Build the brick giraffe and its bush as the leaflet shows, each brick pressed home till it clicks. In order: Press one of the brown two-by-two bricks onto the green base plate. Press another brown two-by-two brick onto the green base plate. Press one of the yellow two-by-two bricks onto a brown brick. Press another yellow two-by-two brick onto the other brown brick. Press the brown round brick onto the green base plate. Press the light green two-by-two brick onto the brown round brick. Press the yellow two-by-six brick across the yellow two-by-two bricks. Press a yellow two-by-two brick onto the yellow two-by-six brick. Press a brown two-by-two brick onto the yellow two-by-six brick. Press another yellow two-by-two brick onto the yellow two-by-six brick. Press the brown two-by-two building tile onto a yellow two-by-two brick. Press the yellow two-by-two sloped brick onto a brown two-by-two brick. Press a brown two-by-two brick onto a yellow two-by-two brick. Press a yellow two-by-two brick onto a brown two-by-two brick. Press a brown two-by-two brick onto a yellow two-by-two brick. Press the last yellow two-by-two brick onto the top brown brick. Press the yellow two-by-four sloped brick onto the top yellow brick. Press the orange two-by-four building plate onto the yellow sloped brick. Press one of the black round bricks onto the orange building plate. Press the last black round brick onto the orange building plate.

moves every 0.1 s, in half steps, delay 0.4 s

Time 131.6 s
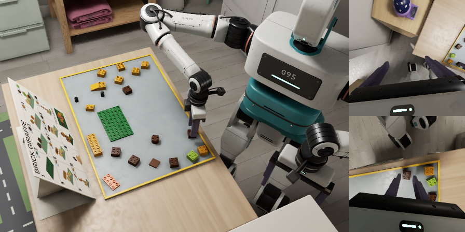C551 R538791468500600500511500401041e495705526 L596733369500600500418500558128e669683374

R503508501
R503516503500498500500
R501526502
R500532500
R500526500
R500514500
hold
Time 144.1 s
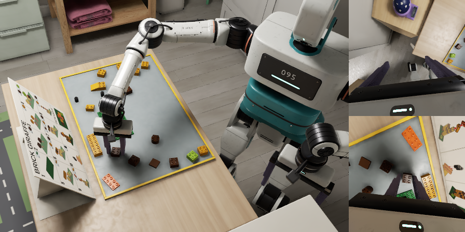C551 R466798443500600500400500506041e495708509 L596733369500600500418500558128e669683374

hold
R500502500
hold
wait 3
R499486503
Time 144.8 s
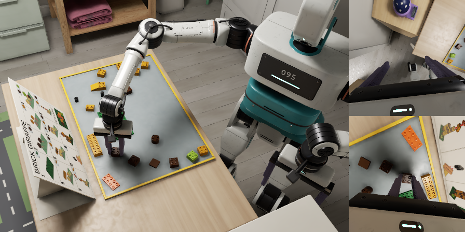C551 R466798443500600500400500506030e495708508 L596733370500600500418500558128e669683374

R499470509500496500500
R496456526499490498500
R493456546499482498500
R489468566500474500500
R486482584502468499500
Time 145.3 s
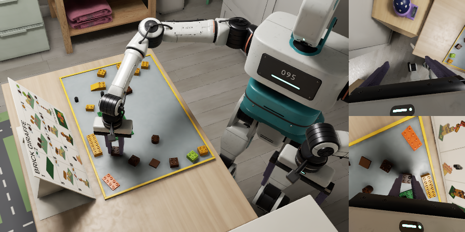C551 R466795444500600500400500505030e494707510 L596734369500600500418500558128e669683374

R484492591502466499500
R486496590502466499500
R487500581502468499500
R489504572500472500500
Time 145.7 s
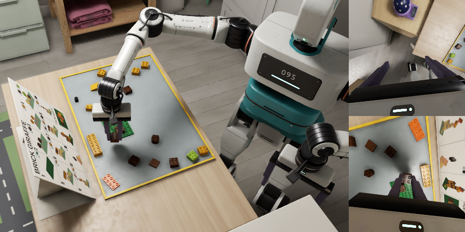C551 R464788455500600500401500489030e494705520 L596734369500600500418500558128e669683374

R490510557500478500500
R492512542502484499500
R495512525502490499500
R497512511
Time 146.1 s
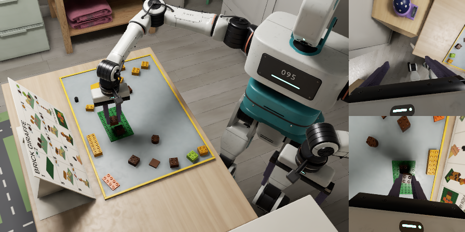C551 R461788474500600500406500465030e497706537 L596733370500600500418500558128e669683374

R499508504500498500500
R500502500
hold
hold
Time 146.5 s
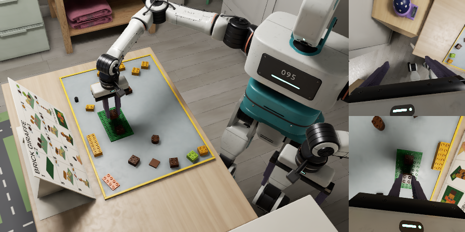C551 R459790482500600500411500455030e499707544 L596734369500600500418500558128e669683374

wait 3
R500510500
R502520499
R502522499
R500518500
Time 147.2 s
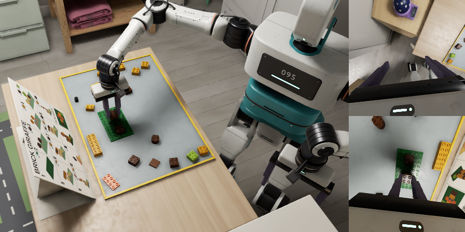C551 R459791482500600500411500454030e499708544 L596733369500600500418500558128e669683374

R500518500e500498494
R500520500e498498494
R500522500e498500494
R500528500
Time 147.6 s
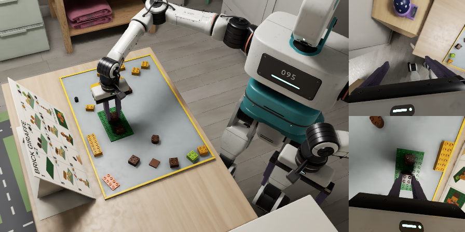C551 R460794482500600501411501454030e499708543 L596733369500600500418500558128e669683374

R500524500
hold
hold
R500512500
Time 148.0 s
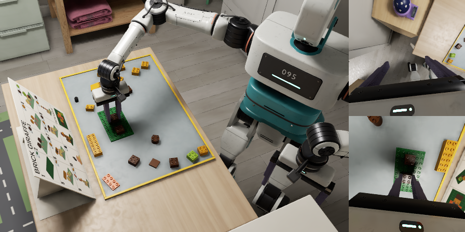C551 R460797482500600501411500454030e498708542 L596733370500600500418500558128e669683374

R500502500500502500511
R500500500
R499498498
hold
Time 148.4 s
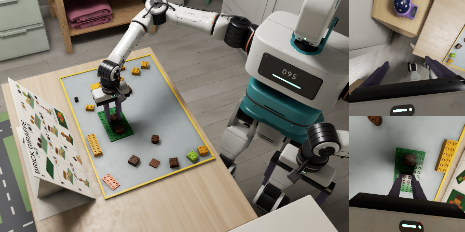C551 R460797482500600501411500454030e498708542 L596734370500600500418500558128e669683374

hold
hold
hold
R501482502
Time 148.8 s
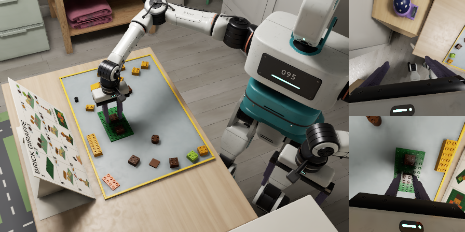C551 R460797482500600501411500455041e498708542 L596733369500600500418500558128e669683374

R498466507
R490464530500508500500
R482472558499518498500
R476484579499526498500
R472494592500530500500
R469500597501530502500
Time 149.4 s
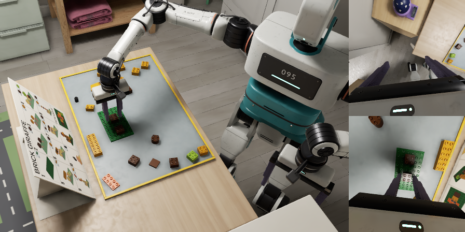C551 R459793483500600500411500455041e499707544 L596733369500600500418500558128e669683374

R469502597500530500500
R469502597502530499500
R471502595502530499500
R471502595500530500500
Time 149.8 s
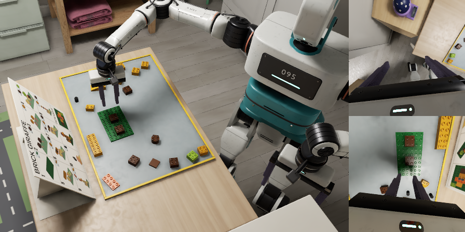C551 R454789502500600500403500475041e505709557 L596733370500600500418500558128e669683374

R469502595500530500500e517510520
R471502589503528501500e512512511
R475502577503526501500
R481502562500520500500
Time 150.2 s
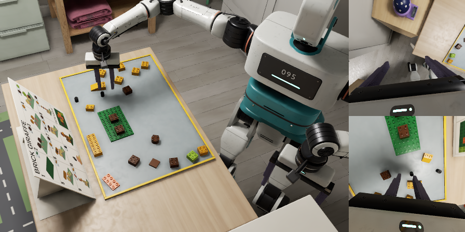C551 R448789520501600500400501495041e509710562 L596733369500600500418500558128e669683374

R486502548500514500500
R490504528503508501500
R493506513503504501500
R497504505
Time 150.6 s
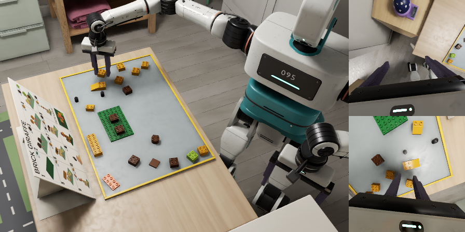C551 R441789540501600500401501517041e511712565 L596733369500600500418500558128e669684374

hold
hold
hold
hold
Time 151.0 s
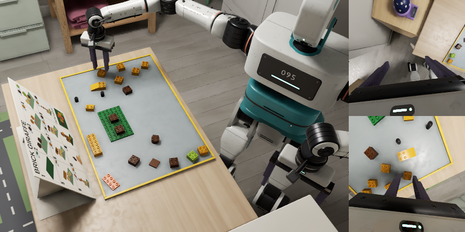C551 R439790547501600500403500524041e511712565 L596733369500600500418500558128e669684374

R500510500
R501520502500498500500
R499530503
R498534501
R500526500
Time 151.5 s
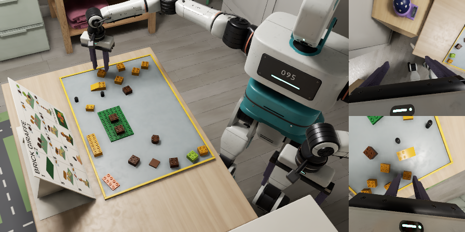C551 R439791547500600500403500524041e511712565 L596733369500600500418500558128e669684374

R502514499
hold
hold
hold
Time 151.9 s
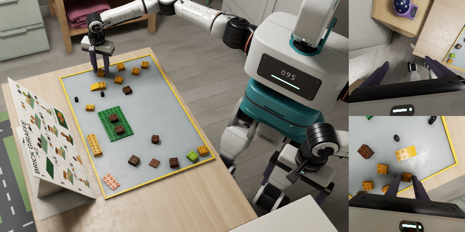C551 R439797547501600500403500523041e510712564 L596734369500600500418500558128e669684374

R498500501500500500478
hold
R500502500
hold
hold
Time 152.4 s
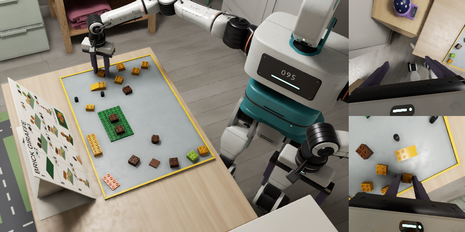C551 R439798547500600500403500523041e510712564 L596733369500600500418500558128e669684374

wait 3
R502484493
R505466484500496500500
R514460462500490500500
R523464439500484500500
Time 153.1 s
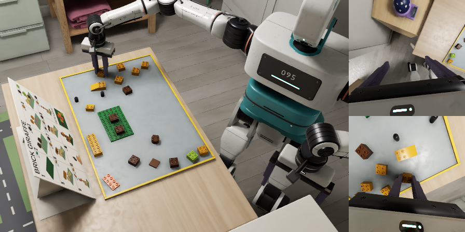C551 R439798548500600500403500523030e510712564 L596734369500600500418500558128e669684374

R529474418500480500500
R532482406499476498500
R534488400499474498500
R536490399499474498500
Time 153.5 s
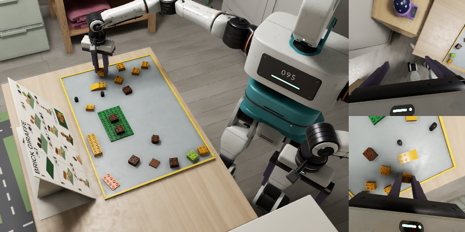C551 R441792541500600500402500518030e511712566 L596733370500600500418500558128e669684374

R536492401499474498500
R535490401497476499500
R534490400498476501500
R534490400500474500500e473486454
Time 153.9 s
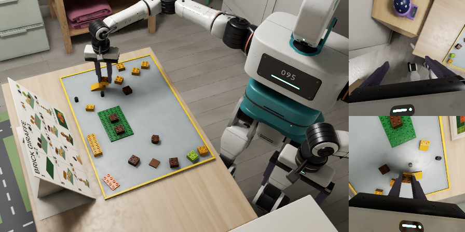C551 R447788523500600501400500502030e510711564 L596733369500600500418500558128e669684374

R534490400500474500500e473480448 Le500496500
R535492401499476498500e474480443
R531492409497478499500
R530496420500480500500
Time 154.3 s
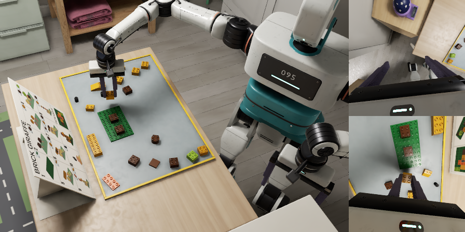C551 R456786498500600501402500480030e503709554 L596733370500600500418500558128e669683374

R522502437500482500500
R517508453498488501500
R510512472497494499500
R505510488
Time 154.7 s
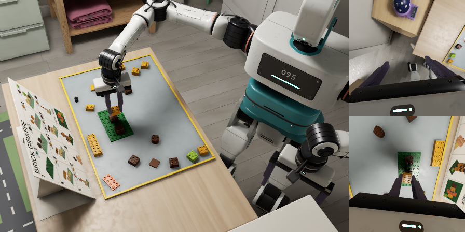C551 R463784480500600501407501464030e499706544 L596734369500600500418500558128e669683374

R501506496500498500500
hold
hold
hold
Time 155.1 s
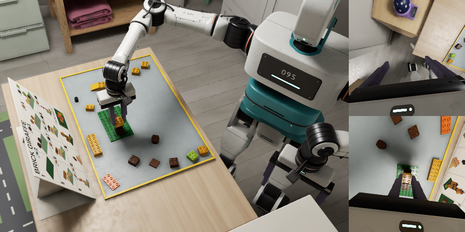C551 R467786469501600501410501455030e496705536 L596733370500600500418500558128e669683374

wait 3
R500510500
R500520500
R500522500
R500520500
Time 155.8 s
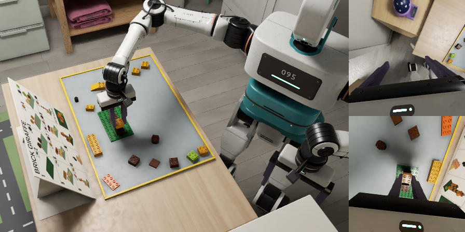C551 R467786468500600501411501455030e496705535 L596733370500600500418500558128e669683374

R500520500
R501520502
R500522500
R500528500
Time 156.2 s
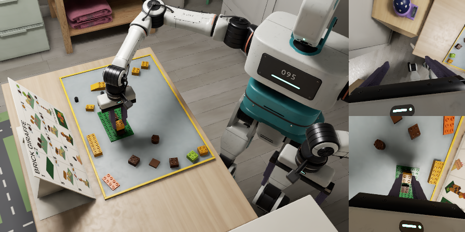C551 R467789468500600501411501455030e496706535 L596734369500600500418500558128e669683374

R501526502
hold
hold
hold
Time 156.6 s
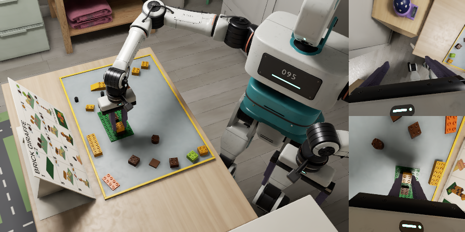C551 R467792468500600500411500455030e496707534 L596733370500600500418500558128e669683374

R501514502
R501502502499500498511
R500500500
R500498500
R500498500500500500500
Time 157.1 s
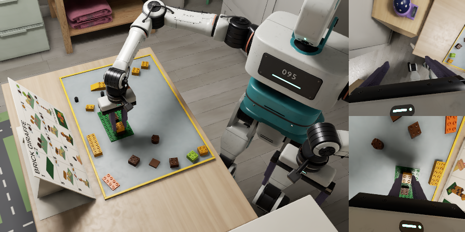C551 R467792468500600500411500455030e496707534 L596734370500600500418500558128e669683374

hold
hold
R502482499500498500500
R510462497500496500500
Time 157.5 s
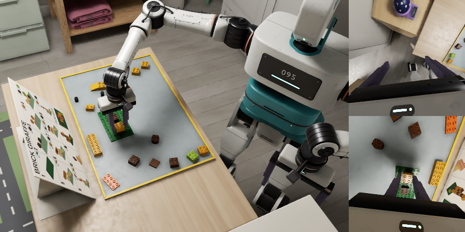C551 R467792468500600500411500455041e496707535 L596733369500600500418500558128e669683374

R529448493500486500500e502484508
R553448488500472500500e504484511
R580470482500458500500e502488508 Le499508498
R597494476502450499500
R605504474502446499500
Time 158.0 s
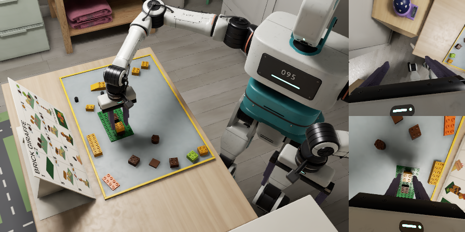C551 R468788468500600500411500453041e496706536 L596733369500600500418500558128e669683374

R607508475499444498500
R607512475499444498500
R607512473499446498500
R607510473499446498500e493490450
